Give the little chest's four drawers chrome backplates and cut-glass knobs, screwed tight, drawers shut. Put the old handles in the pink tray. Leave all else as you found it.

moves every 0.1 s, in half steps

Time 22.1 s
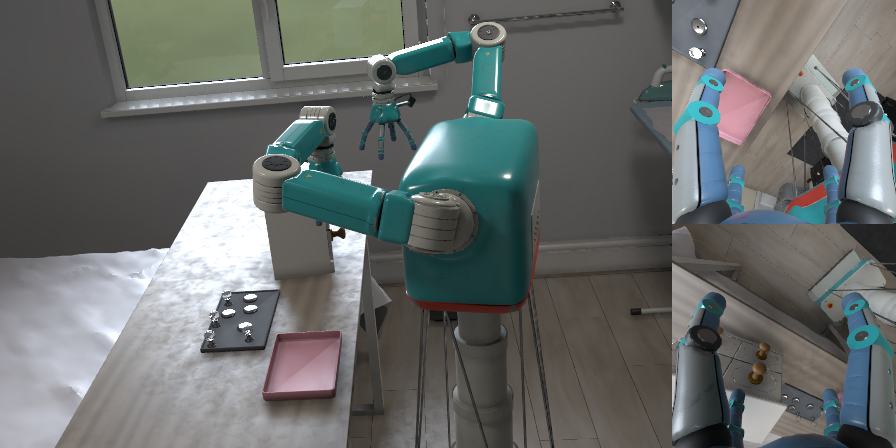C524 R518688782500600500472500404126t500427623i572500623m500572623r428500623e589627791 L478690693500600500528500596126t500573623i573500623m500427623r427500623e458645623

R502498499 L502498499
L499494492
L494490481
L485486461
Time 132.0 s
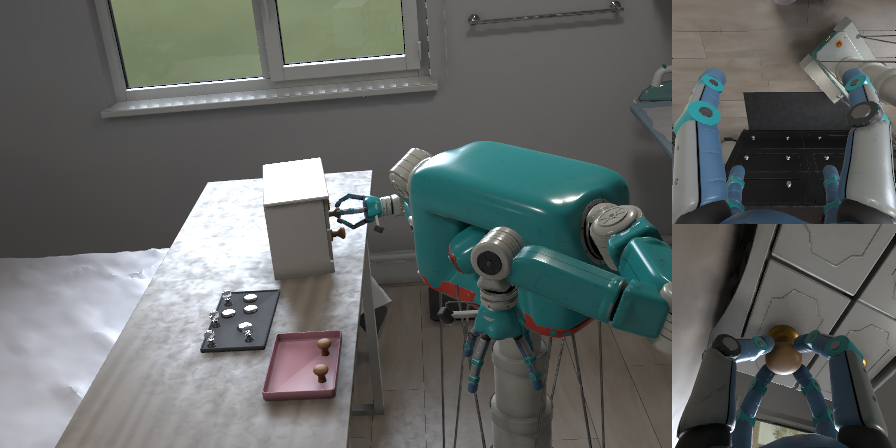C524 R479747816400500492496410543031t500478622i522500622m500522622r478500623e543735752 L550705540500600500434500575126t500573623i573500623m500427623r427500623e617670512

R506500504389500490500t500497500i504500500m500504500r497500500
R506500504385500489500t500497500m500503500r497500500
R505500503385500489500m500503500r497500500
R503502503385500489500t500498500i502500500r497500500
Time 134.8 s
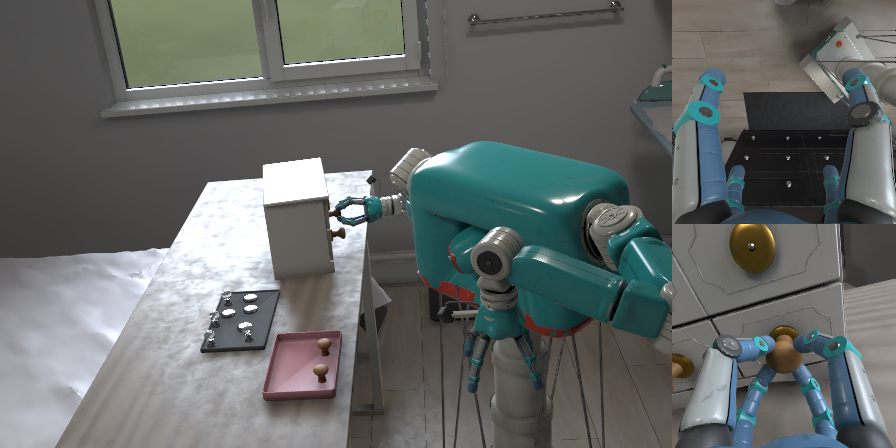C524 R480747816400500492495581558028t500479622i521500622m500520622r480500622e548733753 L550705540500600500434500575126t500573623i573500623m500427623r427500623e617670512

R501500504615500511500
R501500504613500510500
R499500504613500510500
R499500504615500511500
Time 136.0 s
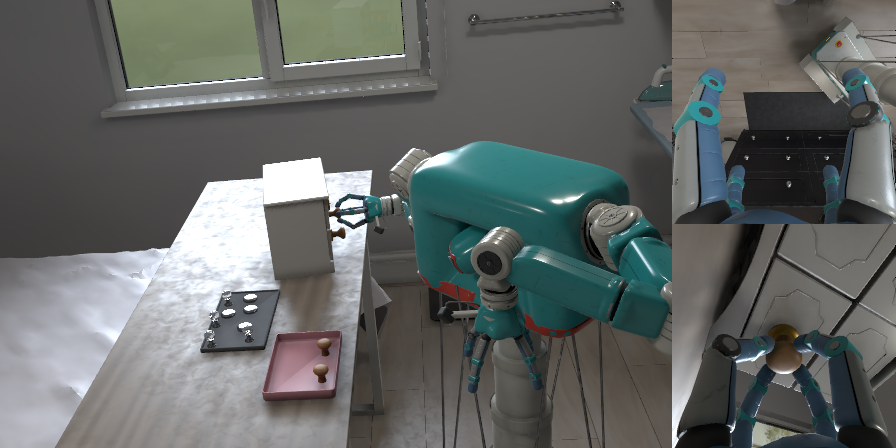C524 R480747817400500491497405530029t500479622i521500622m500521622r479500622e543735752 L550705540500600500434500575126t500573623i573500623m500427623r427500623e617670512

R505500503409500492500t500497500i503500500m500503500r497500500
R506500504389500490500t500496500i504500500m500504500r496500500
R506500504387500488500i503500500
R503502503385500489500r497500500
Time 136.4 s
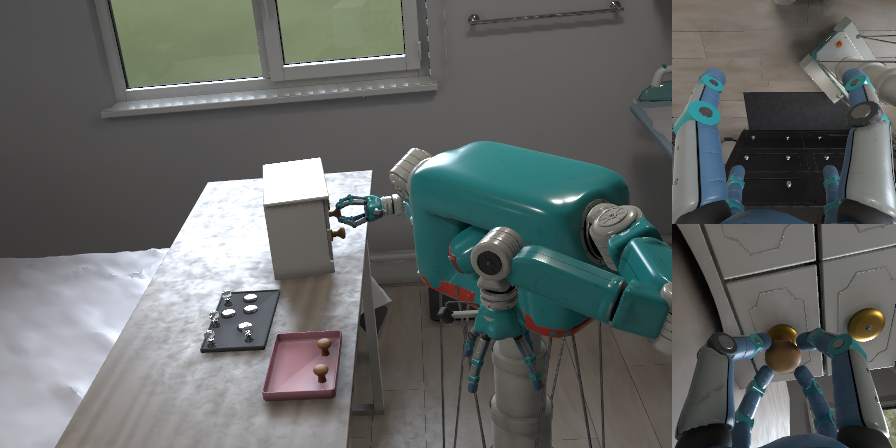C524 R480747817400501492492452587037t500474622i525500623m500525622r475500622e545735752 L550705540500600500434500575126t500573623i573500623m500427623r427500623e617670512

R503502503385500489500t500498500i502500500m500502500r497500500
R503502503386500491500m500502501
R503500503386500491500t500499501i502500501m500502501r498500501
R503500503385500489500t500499501m500502501
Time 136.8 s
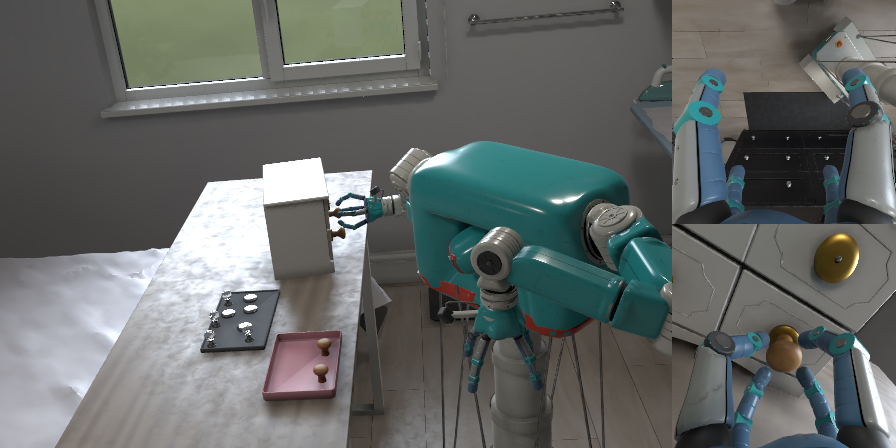C524 R480747817400500492492525597041t500473622i527500623m500526623r473500622e547734753 L550705540500600500434500575126t500573623i573500623m500427623r427500623e617670512

R501500504387500488500
R501500504387500490500
R503500503386500491500
R504502505385500489500
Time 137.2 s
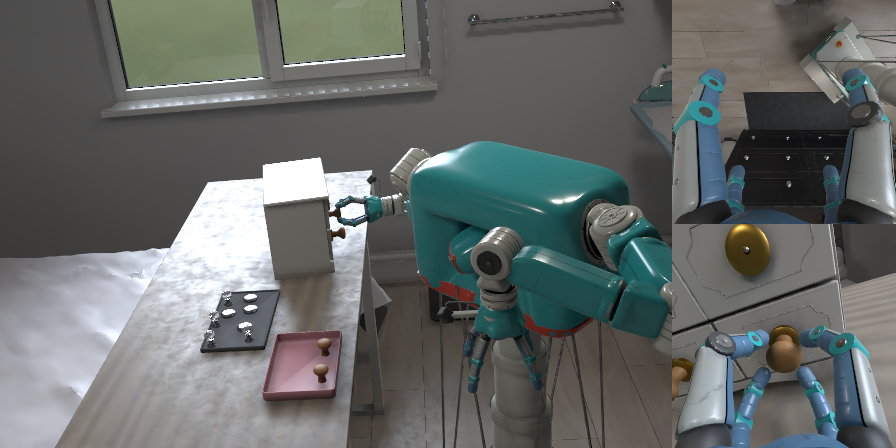C524 R480747817400500492497594535043t500472623i528500624m500528623r472500623e549733753 L550705540500600500434500575126t500573623i573500623m500427623r427500623e617670512

R501502504387500488500t500501500i499500500m500499500r501500500
R501500504387500488500t500505499i493500498m500494498r506500498
R503500503394500490500t500504500i496500500m500497500r504500500
R503500503433500494500t500505500i495500500m500495500r505500500
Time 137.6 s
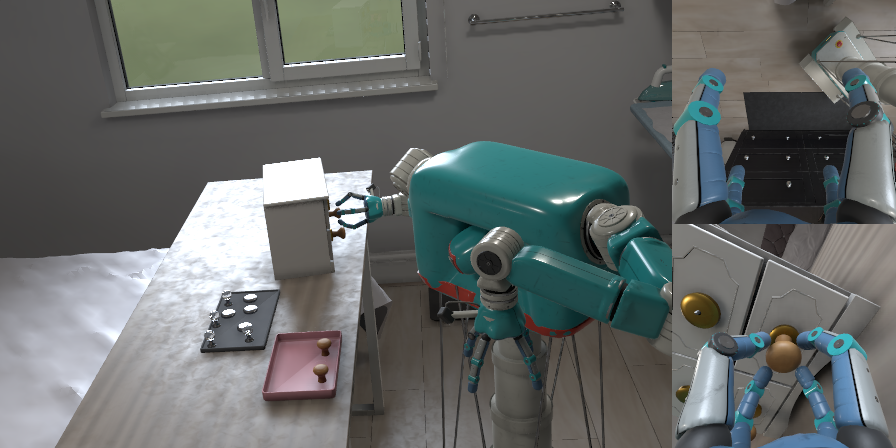C524 R480747816400500492504589455036t500475623i524500623m500524622r475500622e551731754 L550705540500600500434500575126t500573623i573500623m500427623r427500623e617670512

R501500504t500504501i496500501r503500501
Rt500504500m500496500r504500500
Rt500504498i494500498m500495498r506500498
Rt500507496i489500495m500490496r511500495
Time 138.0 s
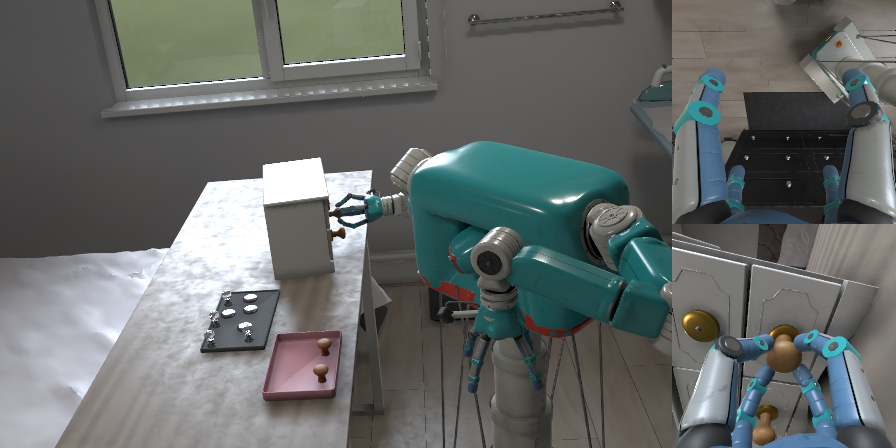C524 R480747817400500492505584446031t500478624i522500624m500522623r478500623e552731754 L550705540500600500434500575126t500573623i573500623m500427623r427500623e617670512

Rt500508496i487500494m500488495r512500495
R503500503509500501500t500509496i487500494m500487495r513500494
R503500503548500505500t500509496i486500493r513500494
R503500503589500509500
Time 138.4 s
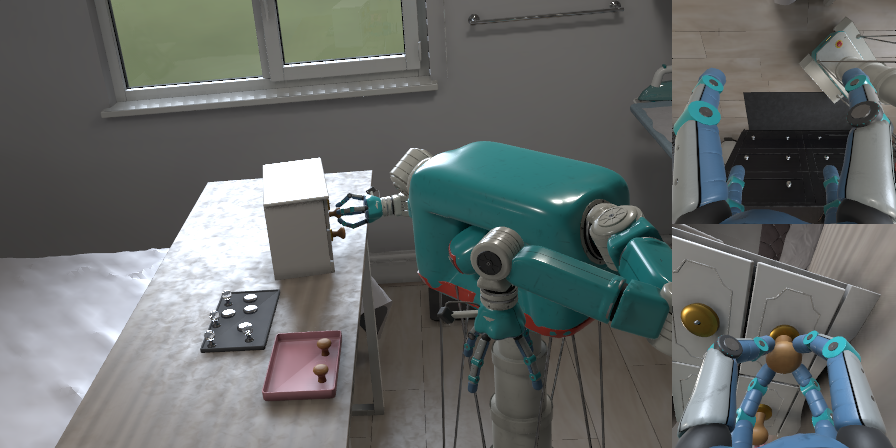C524 R480747816400500492504591459028t500479622i520500623m500521622r479500622e551731754 L550705540500600500434500575126t500573623i573500623m500427623r427500623e617670512

R501500504609500511500m500487495
R501500504613500510500i487500494
R501500504614500509500
R501500504615500511500
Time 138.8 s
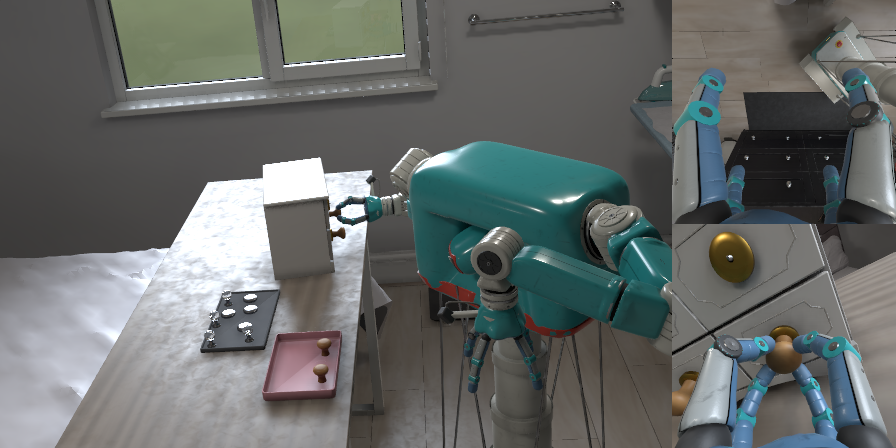C524 R480747816400501492497592540028t500479622i520500622m500521622r479500622e549733753 L550705540500600500434500575126t500573623i573500623m500427623r427500623e617670512

R501500504613498512500
R499500504613498512500
R499500504615500511500
R501500504613500512500
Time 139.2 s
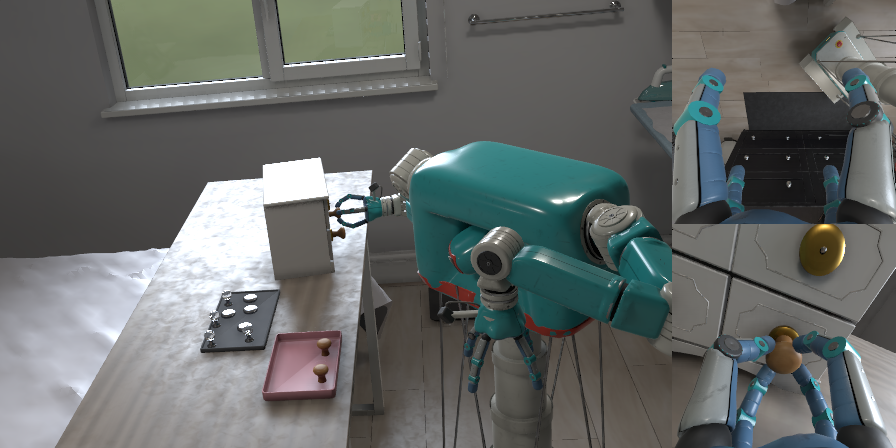C524 R480747817400500491492540591028t500479622i520500622m500520622r479500622e546734753 L550705540500600500434500575126t500573623i573500623m500427623r427500623e617670512

R501500504613500512500
R501500504615500511500
R499500504615500511500
R499500504613500512500
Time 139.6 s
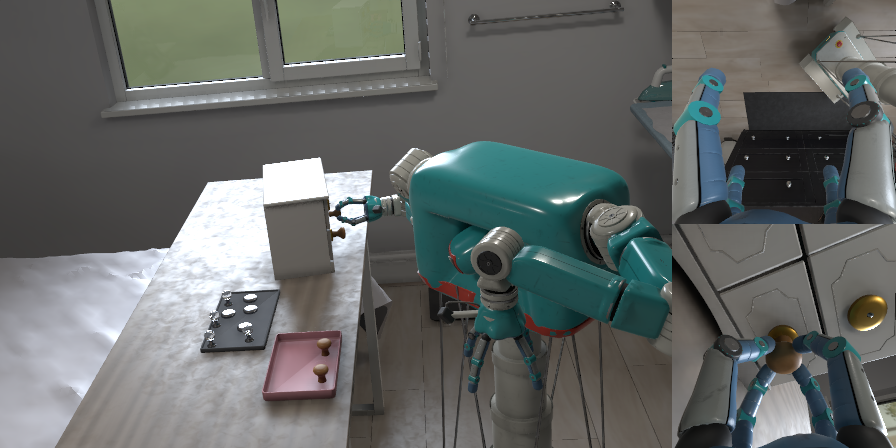C524 R480747816400500491493447585028t500479622i520500622m500520622r479500622e544735752 L550705540500600500434500575126t500573623i573500623m500427623r427500623e617670512

R499500504613500510500
R499500504606500510500t500507497i490500496m500490496r510500496
R499500504567500506500t500502499i496500499m500497499r503500499
R499500504515500501500t500499500i501500500m500501500r499500500
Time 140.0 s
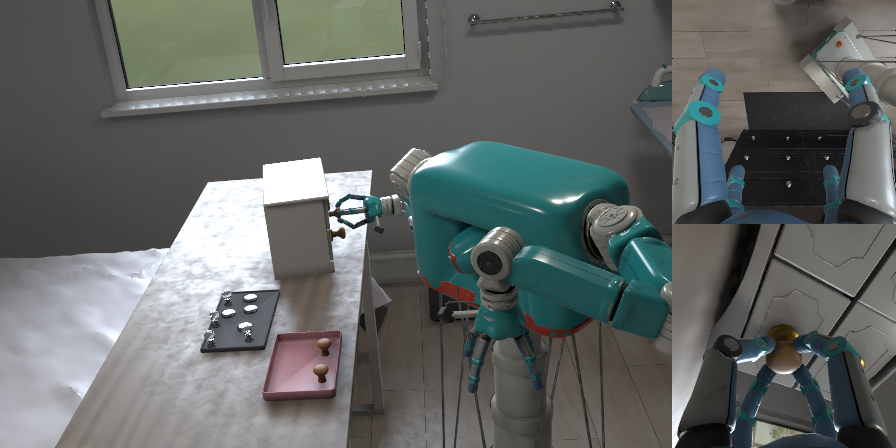C524 R480747817400500492497406533028t500479622i520500623m500520622r479500622e543735752 L550705540500600500434500575126t500573623i573500623m500427623r427500623e617670512

R503500503454500496500t500498500i502500500m500502500r498500500
R506500504409500492500t500497500i503500500m500503500r497500500
R506500504389500490500t500496500i504500500m500504500r496500500
R505500503385500489500
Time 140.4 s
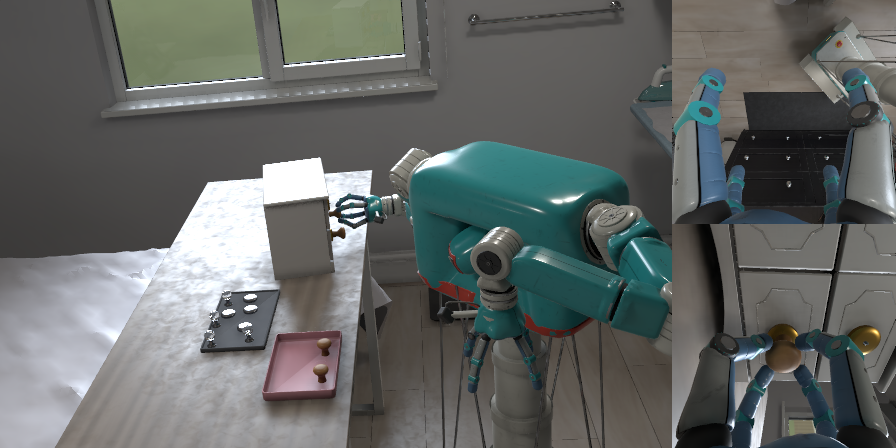C524 R480747817400500492494434575035t500476623i524500623m500524623r476500622e544735752 L550705540500600500434500575126t500573623i573500623m500427623r427500623e617670512

R503500503385500489500t500497500i504500500m500503500r497500500
R501502504385500489500m500503500r498500500
R501502504386500491500r498500500
R503502503387500490500t500499500
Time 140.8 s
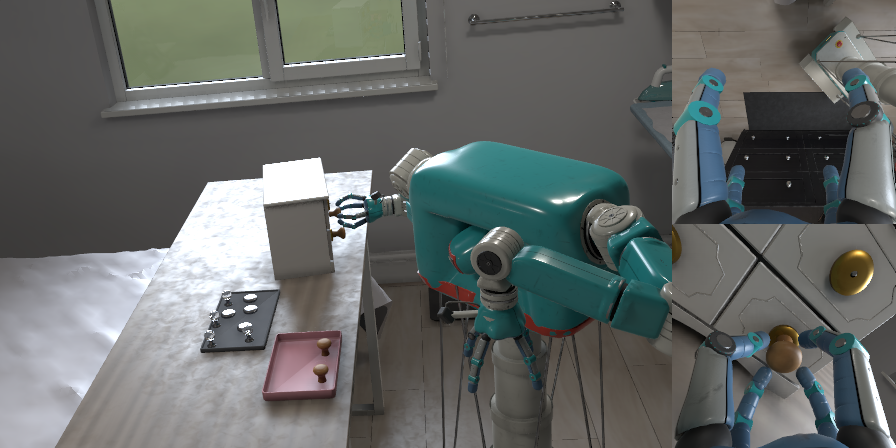C524 R480747817400500492492514599041t500473623i527500623m500527623r473500623e546734753 L550705540500600500434500575126t500573623i573500623m500427623r427500623e617670512

R503500503387500488500i501500500
R503500503385500489500e505508490
R503500503386500491500
R501500504387500490500
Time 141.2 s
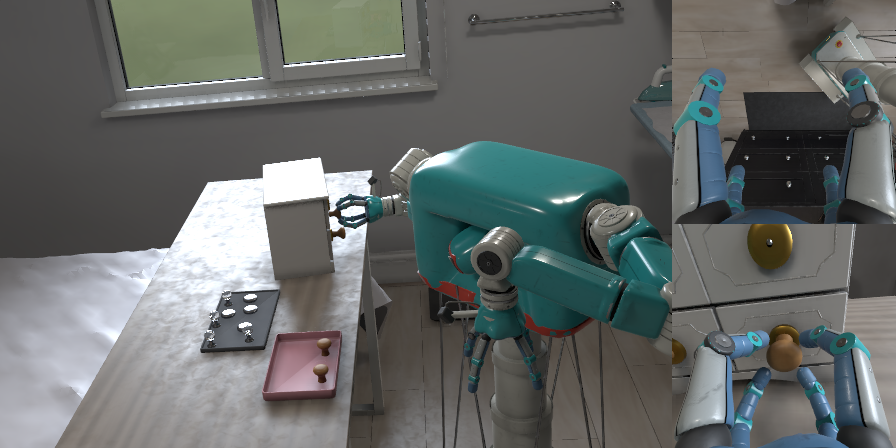C524 R480747816400500492496584554042t500472623i528500623m500528623r472500623e548733753 L550705540500600500434500575126t500573623i573500623m500427623r427500623e617670512

R501500504387500488500
R504500505385500489500t500503500i497500500m500497500r503500500
R503502503386500491500t500502500i496500499m500496499r504500499
R501502504394500490500i497500500m500498500r502500500
